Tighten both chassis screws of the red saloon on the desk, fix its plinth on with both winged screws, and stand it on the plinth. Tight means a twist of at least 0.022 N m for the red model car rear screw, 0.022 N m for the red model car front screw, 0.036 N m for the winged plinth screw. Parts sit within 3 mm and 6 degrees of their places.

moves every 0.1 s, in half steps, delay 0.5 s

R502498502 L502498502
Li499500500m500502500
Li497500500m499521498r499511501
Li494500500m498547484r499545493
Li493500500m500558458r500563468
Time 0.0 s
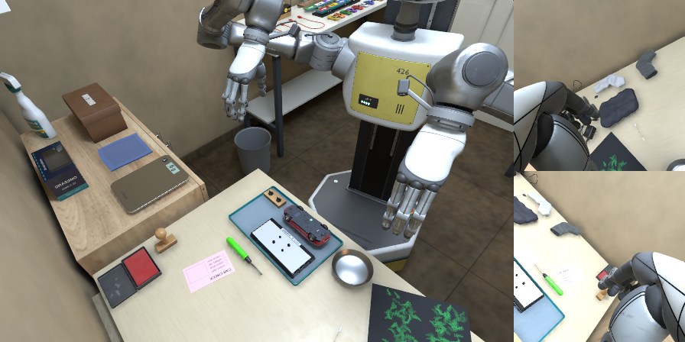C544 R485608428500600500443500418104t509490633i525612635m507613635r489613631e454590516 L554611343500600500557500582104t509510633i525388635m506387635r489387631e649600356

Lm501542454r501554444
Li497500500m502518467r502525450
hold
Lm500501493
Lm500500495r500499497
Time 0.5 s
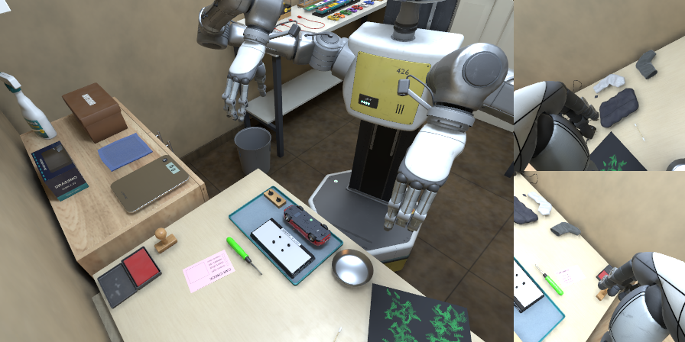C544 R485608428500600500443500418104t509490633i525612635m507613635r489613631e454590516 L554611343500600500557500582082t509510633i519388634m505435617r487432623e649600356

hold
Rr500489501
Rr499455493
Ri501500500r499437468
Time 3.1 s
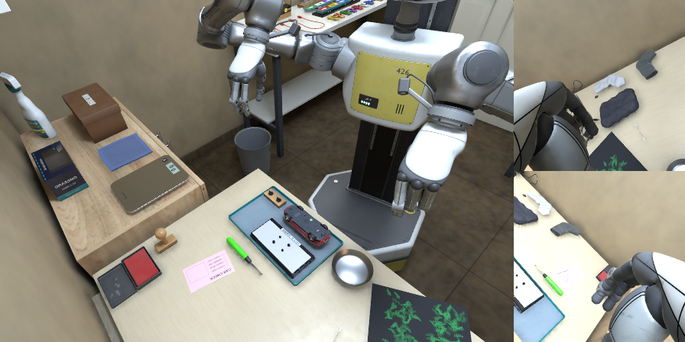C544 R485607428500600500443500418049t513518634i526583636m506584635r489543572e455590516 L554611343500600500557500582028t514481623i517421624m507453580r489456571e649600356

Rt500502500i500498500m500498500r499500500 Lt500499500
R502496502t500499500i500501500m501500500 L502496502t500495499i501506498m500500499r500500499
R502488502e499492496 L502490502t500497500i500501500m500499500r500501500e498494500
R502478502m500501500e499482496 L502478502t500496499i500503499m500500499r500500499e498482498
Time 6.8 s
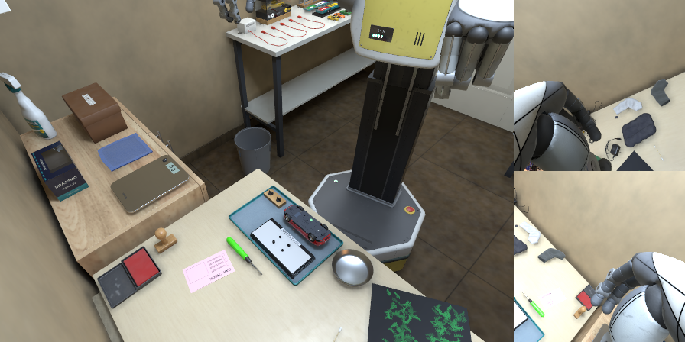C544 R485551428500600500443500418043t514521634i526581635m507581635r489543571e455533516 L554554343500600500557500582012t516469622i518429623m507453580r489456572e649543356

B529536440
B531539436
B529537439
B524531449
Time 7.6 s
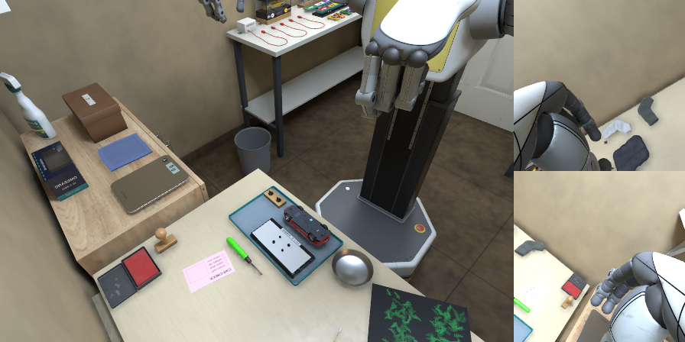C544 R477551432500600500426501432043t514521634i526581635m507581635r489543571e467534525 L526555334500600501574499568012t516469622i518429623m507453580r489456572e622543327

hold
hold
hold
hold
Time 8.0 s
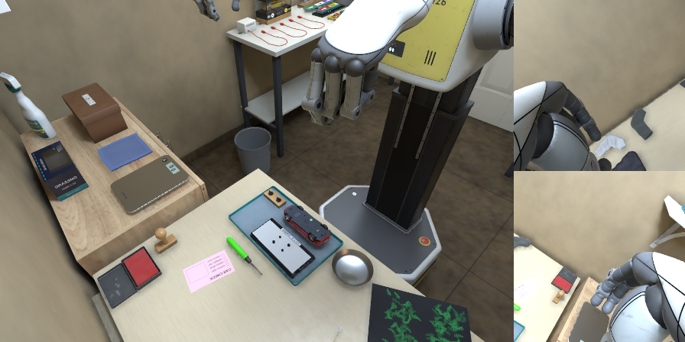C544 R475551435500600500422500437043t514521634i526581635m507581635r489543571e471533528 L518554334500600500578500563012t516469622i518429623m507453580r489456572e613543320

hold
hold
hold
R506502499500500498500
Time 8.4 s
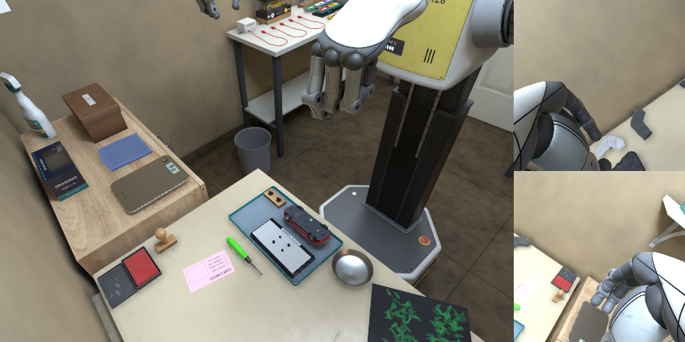C544 R475551435500600500422500437043t514521634i526581635m507581635r489543571e470533528 L518554334500600500578500563012t516469622i518429623m507453580r489456572e613543320

R512510490496500491500 L502500500
R525522481492502479500e495514495
R540532474488504468500e493520495
R553538468484506456500e493524495
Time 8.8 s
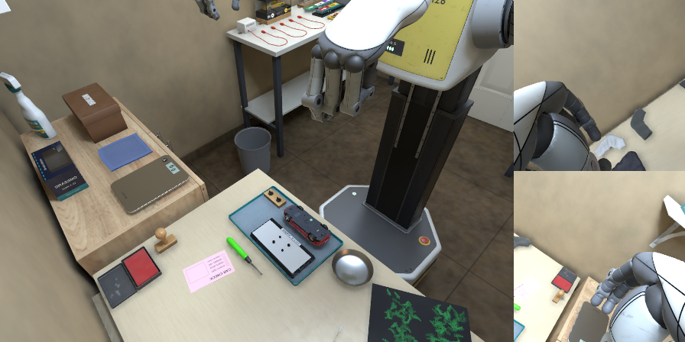C544 R475551435500600500422500437043t514521634i526581635m507581635r489543571e470533528 L518554334500600500578500563012t516469622i518429623m507453580r489456572e613543320

R566542461481510442500e489538496
R579542457481516428500e489544494
R587536451480526414500e489550496
R588524449483534399500e490556500
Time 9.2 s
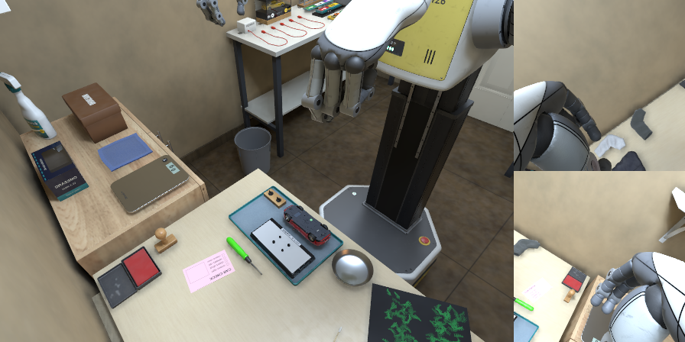C544 R479554432510599496422506438043t514521634i526581635m507581635r489543571e470535527 L518554334500600500578500563012t516469622i518429623m507453580r489456572e613543320

R582510448489544384500e491564498
R563494446498554370500e492570501
R534486441508564356500e495580505 L502498502
R494488436520572346500e500582510
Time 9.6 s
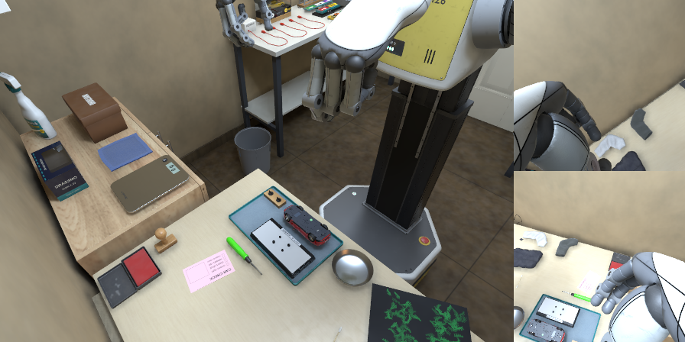C544 R497563422556580479426537444043t514521634i526581635m507581635r489543571e468543526 L518554334500600500578500563012t516469622i518429623m507453580r489456572e613543320

R449506434533578335500e502586510
R409534436542582330500e507588515
R391536441535576339500e510588508
R393520449521568362500e508568501
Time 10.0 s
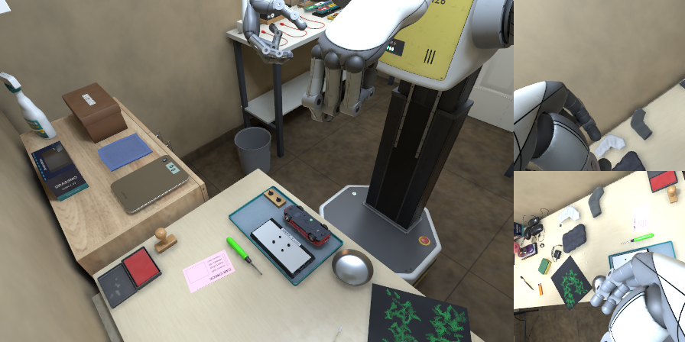C544 R511561410586522453458582462043t514521634i526581635m507581635r489543571e467553526 L518554334500600500578500563012t516469622i518429623m507453580r489456572e613543320

R396528456517564381500e508560497
R398564466524562388500e508562490
R409610478535560392500e510562490
R430652497546556396500e511556494
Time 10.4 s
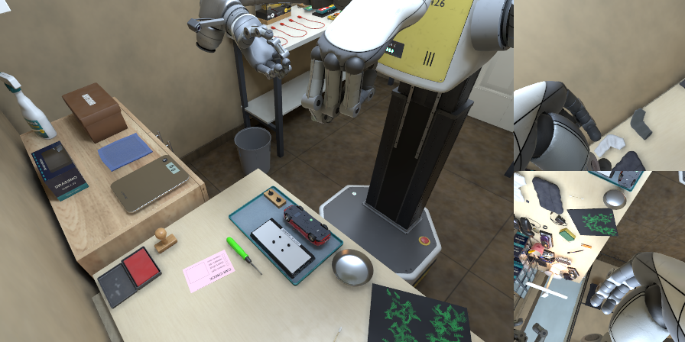C544 R493562393521461410560577481043t514521634i526581635m507581635r489543571e467572529 L518554334500600500578500563012t516469622i518429623m507453580r489456572e613543320

R455672510553552403500e512558488
R460656516552548419500e514564475
R459638520551544434500e514566467
R463636533551540438500e515558471
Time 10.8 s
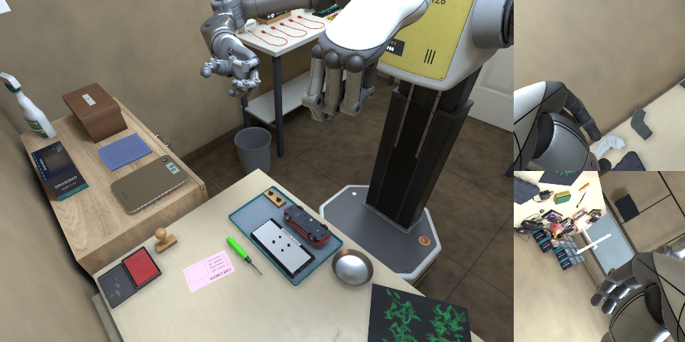C544 R469575386456488411587518454043t514521634i526581635m507581635r489543571e469583528 L518554334500600500578500563012t516469622i518429623m507453580r489456572e613543320

R481638552553534435500e518554476
R505628562553526437500e519550482
R528612566550518440500e517544485
R544590561543510445500e516538485
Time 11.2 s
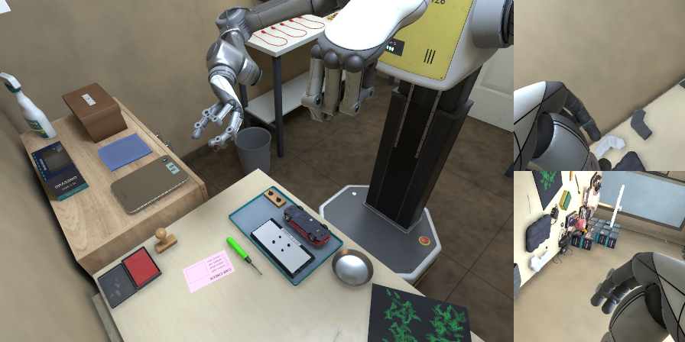C544 R459606388440543432572492431043t514521634i526581635m507581635r489543571e471593526 L518554334500600500578500563012t516469622i518429623m507453580r489456572e613543320

R551568554538506452500e514532487
R550552548531502460500e512526488
R544536541524498465500e510520488
R534524532520498474500e508516490
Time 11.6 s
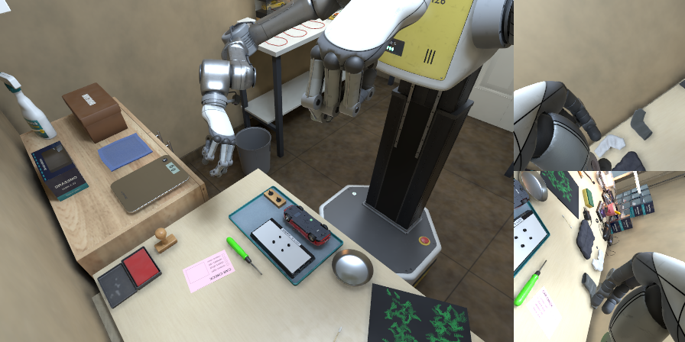C544 R458639402463589472550494414043t514521634i526581635m507581635r489543571e476606522 L518554334500600500578500563012t516469622i518429623m507453580r489456572e613543320

R524512522513498481500e504510489
R514504512506498491500e502506491
hold
R502498502
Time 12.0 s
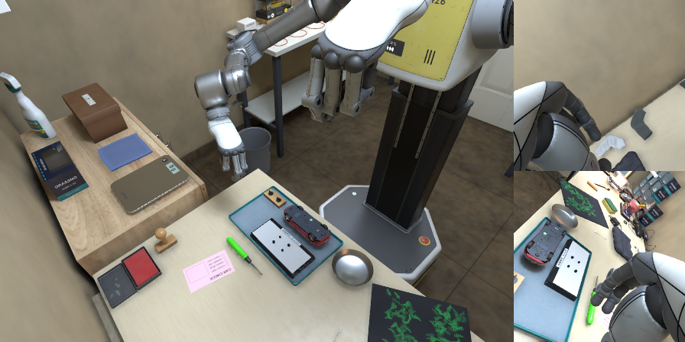C544 R469652413491599494548499412043t514521634i526581635m507581635r489543571e479612521 L518554334500600500578500563012t516469622i518429623m507453580r489456572e613543320

hold
hold
L500500502
L492510501
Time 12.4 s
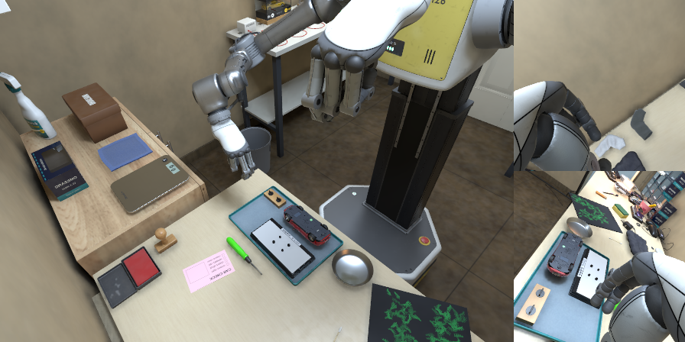C544 R473653416500600500549500413043t514521634i526581635m507581635r489543571e480614521 L518554334500600500578500563012t516469622i518429623m507453580r489456572e613543320

L472532503500498500500
L448562504e452548505
L422596506500496502500e433576510
Re499502494 L404632508e422604518
L398670511501496504500e422632529
L402702518503496504500e427662544
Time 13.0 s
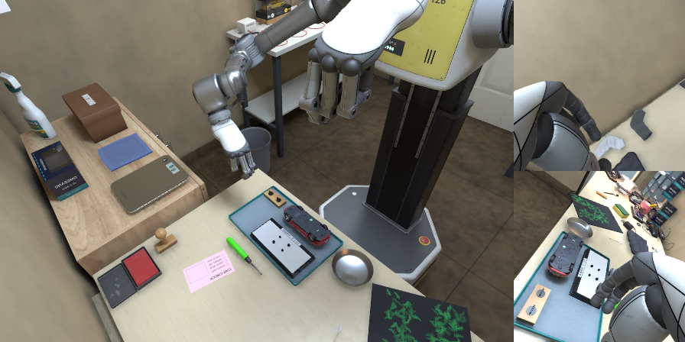C544 R473653416500600500549500413043t514521634i526581635m507581635r489543571e480614521 L517556334500600500578500563012t516469622i518429623m507453580r489456572e612544320

L414726528e438680560
L431736545e452690580
L451734564e468684593
L470718579496500503500e482666603
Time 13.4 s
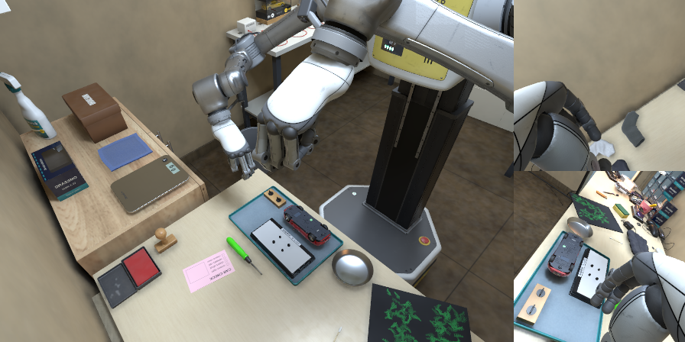C544 R473654416500600500549500413043t514521634i526581635m507581635r489543571e480614521 L497583335500600501576499565012t516469622i518429623m507453580r489456572e596564324

L485692586496502501500e493642605
L496658586496504501500e500614598
L504618575496504501500e503584581
L506576552e504554556
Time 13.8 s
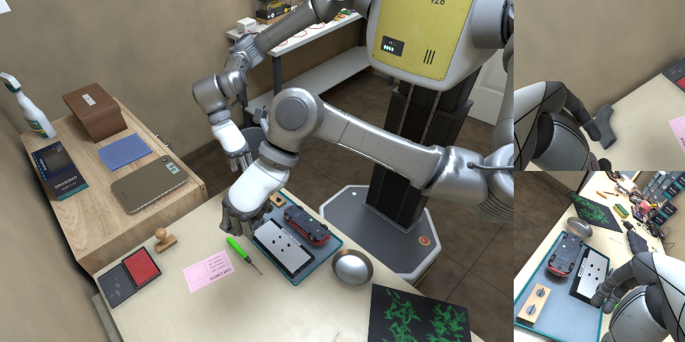C544 R473654416500600500549500413043t514521634i526581635m507581635r489543571e480614521 L481630343500600503575498566012t516469622i518429623m507453580r489456572e586601339

L505538526e502526530
Le498508513
L502500502
hold
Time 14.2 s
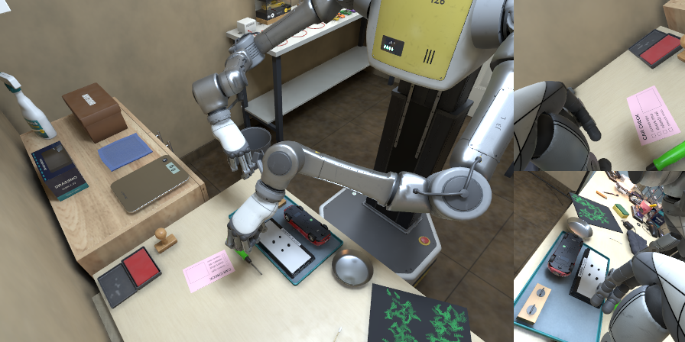C544 R473653416500600500549500413043t514521634i526581635m507581635r489543571e480614521 L479661359500600501576499564012t516469622i518429623m507453580r489456572e585621354

hold
L488516502507500493500
L474536503513500483500
L462552505517502481500
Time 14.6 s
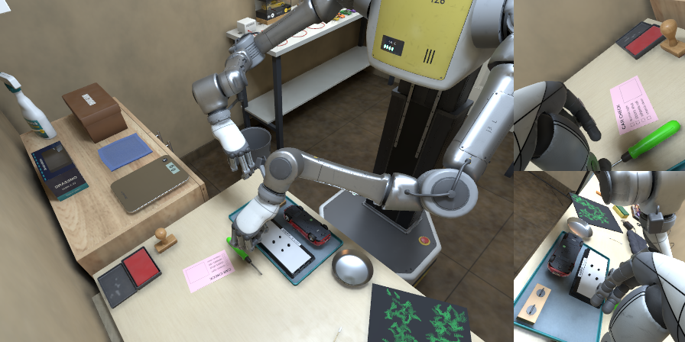C544 R473653416500600500549500413043t514521634i526581635m507581635r489543571e480614521 L479669364500600500577500564012t516469622i518429623m507453580r489456572e586629362

L465560507517500481500
L476558504512500486500
L490552502
L500542500
L504532499
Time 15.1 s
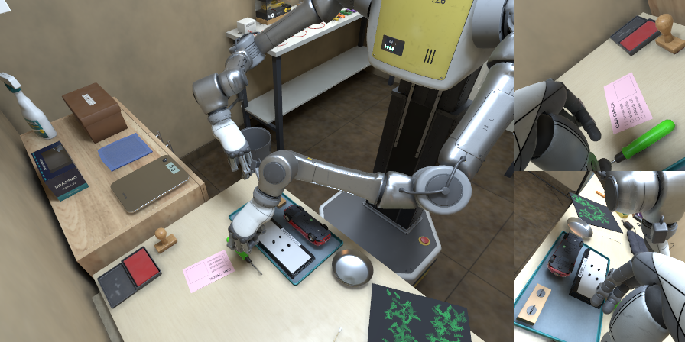C544 R473653416500600500549500413043t514521634i526581635m507581635r489543571e480614521 L477673364506600505577493564012t516469622i518429623m507453580r489456572e581627364

L502516500497500505500
L500506498494500509500
L499502496490500514500
R504498499 L502500498488500514500
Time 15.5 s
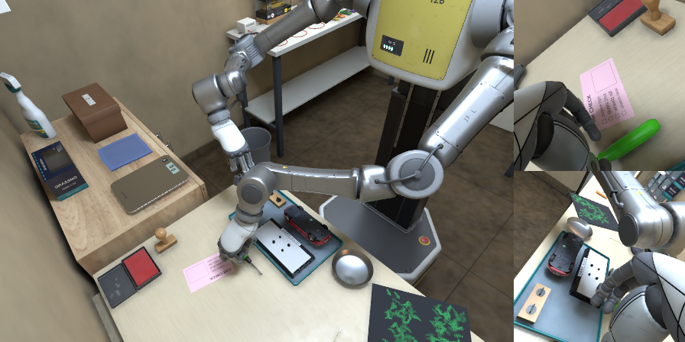C544 R473654416500600500549500413043t514521634i526581635m507581635r489543571e480614521 L471686365517598513575479562012t516469622i518429623m507453580r489456572e572623372

L502500498488500514500
L500500498490500512500
L500502498492500510500
L500502500494500509500e506504497
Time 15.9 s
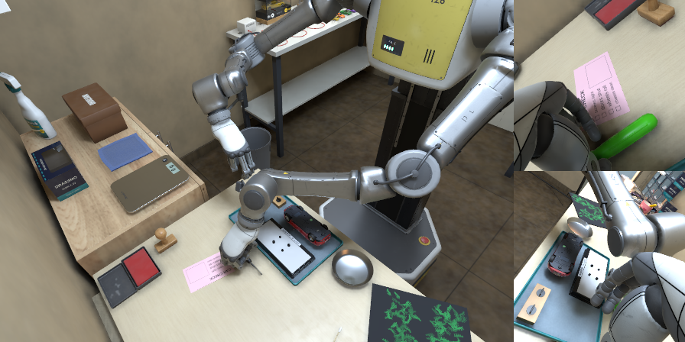C544 R473654416500600500549500413043t514521634i526581635m507581635r489543571e480614521 L471690365514598511576482563012t516469622i518429623m507453580r489456572e572625373

L502500500
L504498497498500502500
L502498500
hold
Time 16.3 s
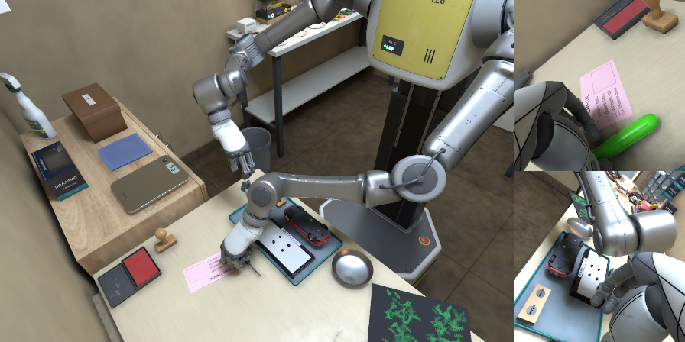C544 R473653416500600500549500413043t514521634i526581635m507581635r489543571e480614521 L470690364504600503577496564012t516469622i518429623m507453580r489456572e577629373

Lt500499500i500501500
L504498499500508500500t501495500i500504500
L506498497500514500500
L506498497t501495500i500504500
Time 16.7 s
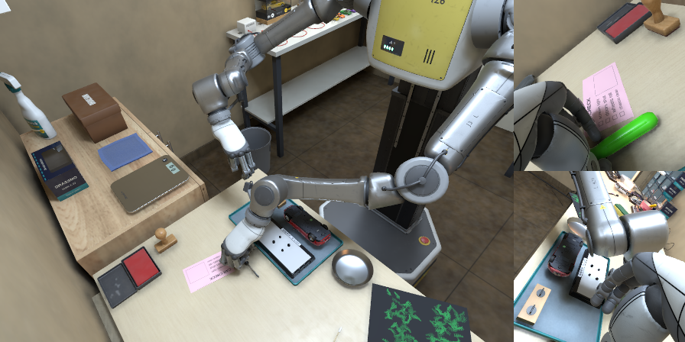C544 R473654416500600500549500413043t514521634i526581635m507581635r489543571e480614521 L469691364500600500577500564012t516469622i518429623m507453580r489456572e578629372

L504498499500504500500t501495500i501504500
Lt500497499i500503499m500500499r500500499
Lt500493498i501508497m500500497r500500497
Lt501490496i502511495m500500496
Lt501490496r500500497
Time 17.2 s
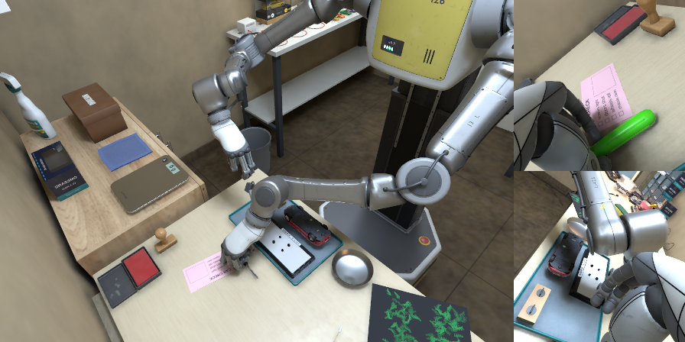C544 R473654416500600500549500413043t514521634i526581635m507581635r489543571e480614521 L470691364500600500581500559006t517466622i518432623m507453580r489456572e579629371

Lt501488496i502511495m500500497r500500497
Lt501488497m500500497r500500497
Lt501489497m500500497r500500497
Lt501489497i502511496m500500497r500499497
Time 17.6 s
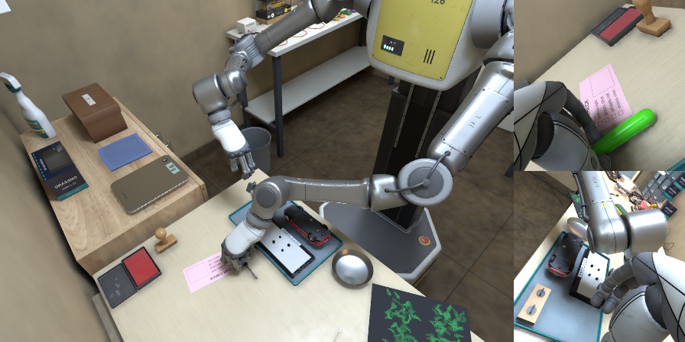C544 R473654416500600500549500413043t514521634i526581635m507581635r489543571e480614521 L470691364500600500581500558005t517464622i518433623m507453579r489456571e579629370

Lt501489496m500500497r500499497
Lt501489496m500500497r500499497
Lt501488496m500500497r500499497
L502488500t501488496m500499498
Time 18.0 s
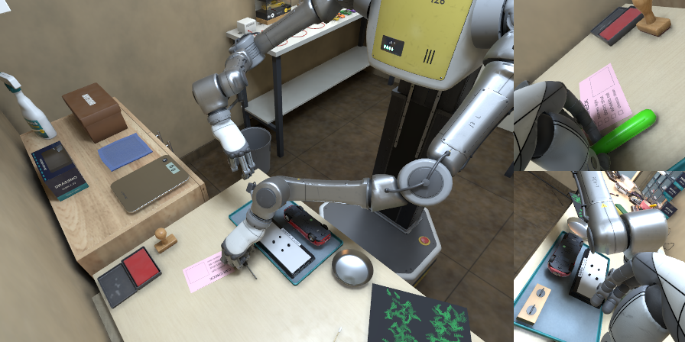C544 R473654416500600500549500413043t514521634i526581635m507581635r489543571e480614521 L470691364500600500581500558004t517464622i519434623m507453575r489456567e579629370

L502468500t501489496m500499498r500499498
L506444501505500503500t501489496m500499499r500499499
L517426503512500508500t501489496m500499499
L530424507522500518500t501488496
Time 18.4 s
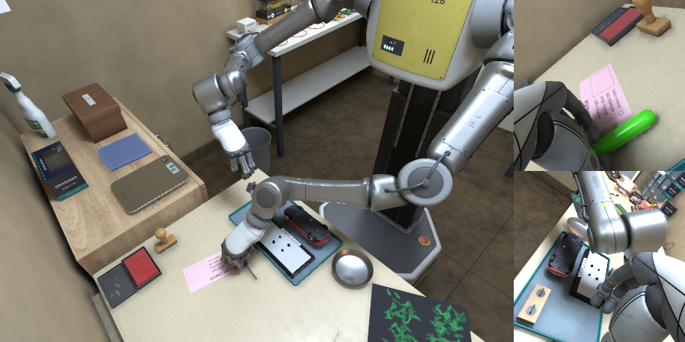C544 R473654416500600500549500413043t514521634i526581635m507581635r489543571e480614521 L470691364500600500581500558004t517464622i519434623m507453570r489455562e579629370

L543436510535498526500t501488496e574524460
R505492495498496498500 L553448513545498532500e591534467
R508486486493490495500 L555454514547498534500e598538480
R512476477485482495500 L556458516547498534500e596540492
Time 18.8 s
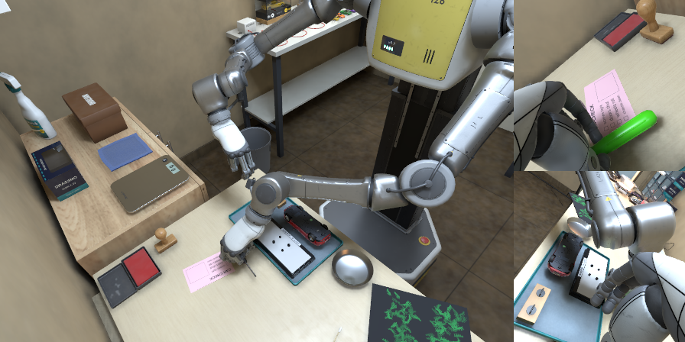C544 R473654416500600500549500413043t514521634i526581635m507581635r489543571e480614521 L470683364499600502581500558004t517464622i519434623m507452568r489454560e581629366

R517468468478474492500 L556460516547498536500e596540501
R519460460473468489500 L556460516547498536500e593538507
R521454451471462487500 L554462516547498536500e588532512
R523452447469458485500 L550464515545498532500
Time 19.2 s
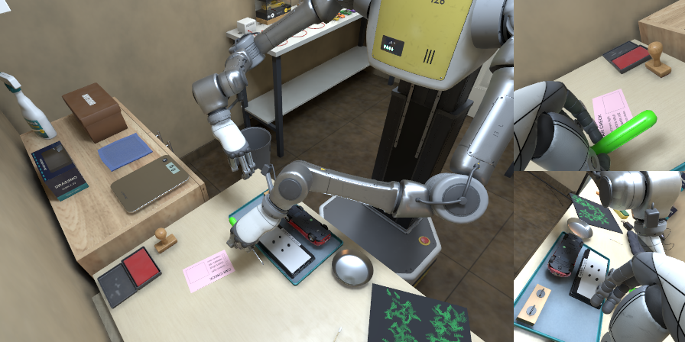C544 R473653416500600499550499413043t514521634i526581635m507581635r489543571e480614520 L476671367483596522581501559004t517464622i519434623m507452568r489454560e594633361

R524450445467458486500 L545468514540498529500
R522452445465458486500 L537474512533498524500
R523452447467458486500 L528482511526498520500
R521456451469460485500 L518488507517500513500
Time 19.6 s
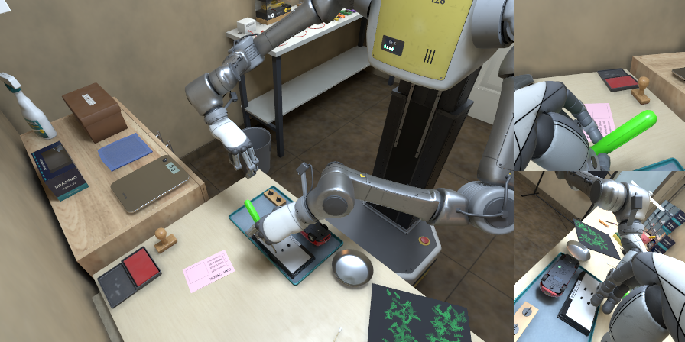C544 R476646408509598483566481427043t514521634i526581635m507581635r489543571e479614513 L488661372458573553579501561004t517464622i519434623m507452568r489454560e619643361

R518460456473464487500 L509494504
R515468463478472490500 L504496501502500502500
R513474471482478493500
R509484484489486496500
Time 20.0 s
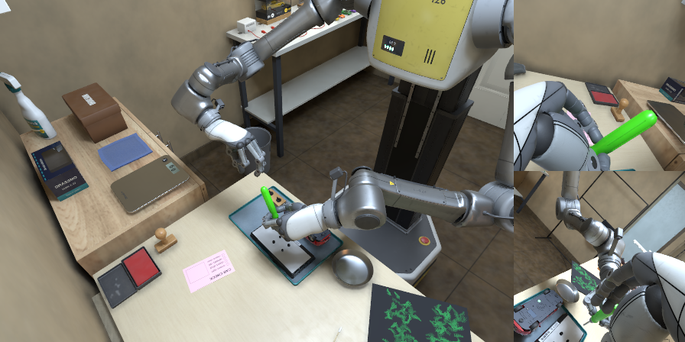C544 R481637397524591468579462453043t514521634i526581635m507581635r489543571e478614502 L495654375446551567578501562004t517464622i519434623m507452568r489454560e629646364

R505492495
hold
hold
hold
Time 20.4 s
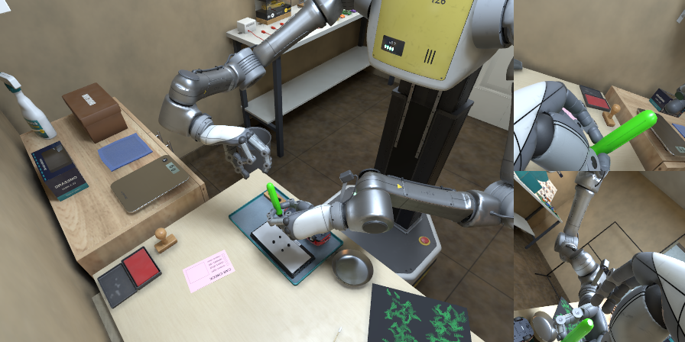C544 R485628386544580458583447485043t514521634i526581635m507581635r489543571e480611483 L497653375443542571578500563004t517464622i519434623m507452568r489454560e633647365

hold
Rt500503500i499501500m500501500
hold
hold
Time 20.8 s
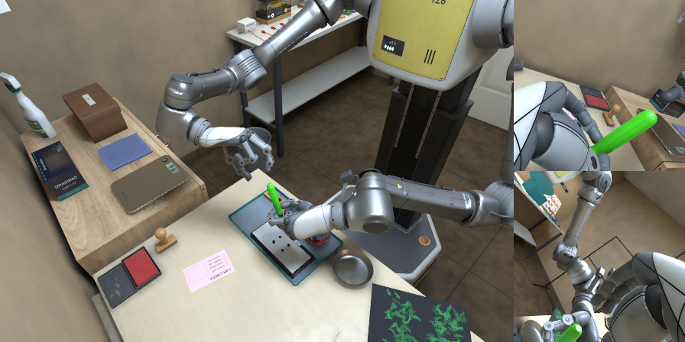C544 R486627385546578458583446491043t514521634i526581635m507581635r489543571e480611481 L497653375443542571578500563004t517464622i519434623m507452568r489454560e633647365

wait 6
R510512498498500502500
R517526493499500504500
R521538490499502506500
R520542486497502507500
R519548484
R517548485
R514544485
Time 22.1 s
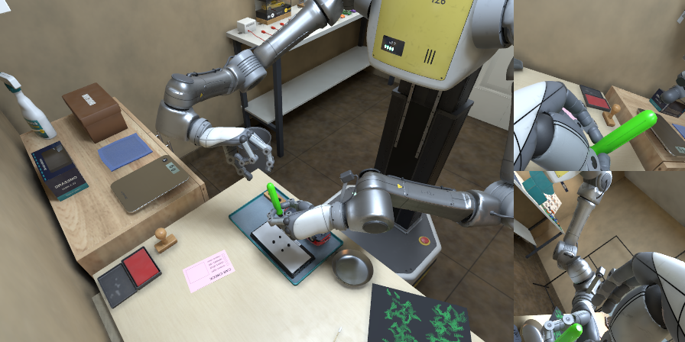C544 R487628384546578457584446491042t514524634i525582635m507582635r489543571e481612481 L497653375443542571578500563004t517464622i519434623m507452568r489454560e633647365

R510536488
R508528490
R505520495
R502510498
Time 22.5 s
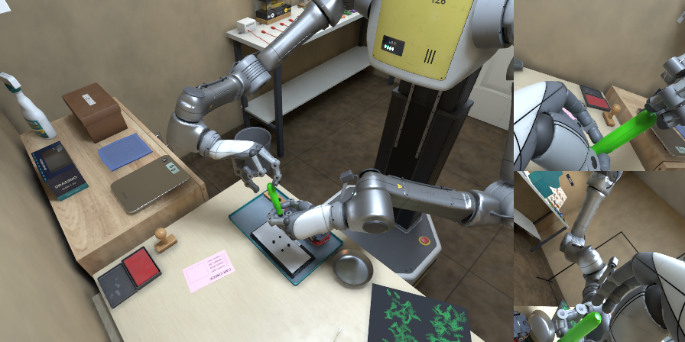C544 R491638381543579456585449491042t514524634i525582635m507582635r489543571e484617479 L497653375443542571578500563004t517464622i519434623m507452568r489454560e633647365

hold
hold
hold
hold
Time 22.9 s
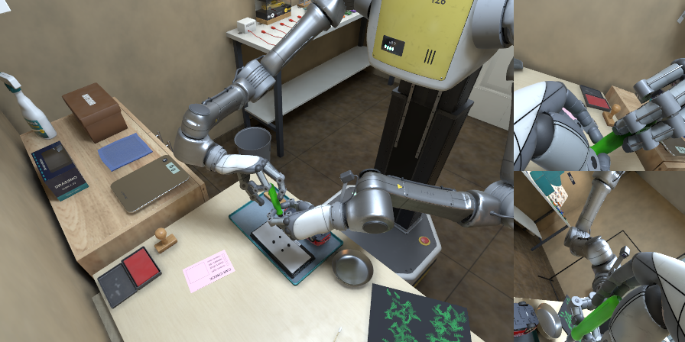C544 R492645379543579456585449491042t514524634i525582635m507582635r489543571e486618477 L497653375443542571578500563004t517464622i519434623m507452568r489454560e633647365

Rt501506500i500493500m500493500
Rt503520500i501491501m500490501
Rt506532492i501491501m500490501
Rt507535486i500492500m500492500
Rt507534482i499488498m500491499
Rt507533477i498486497m500487497
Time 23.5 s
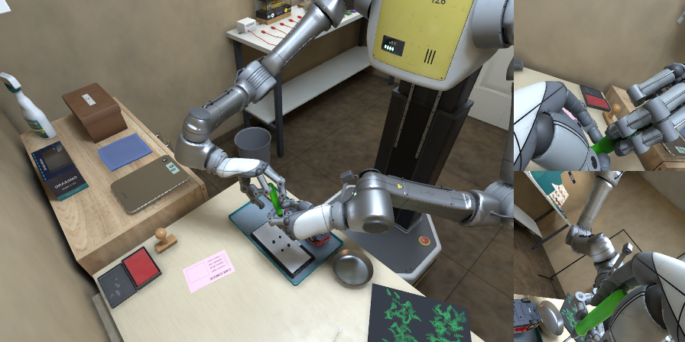C544 R492646378543579456585449491041t514524634i525582635m507582635r489543571e487618476 L497653375443542571578500563004t517464622i519434623m507452568r489454560e633647365

Rt508532474m500485496
Rt508531474m499483495
Rt507529475m499482494
Rt507527477i497482496
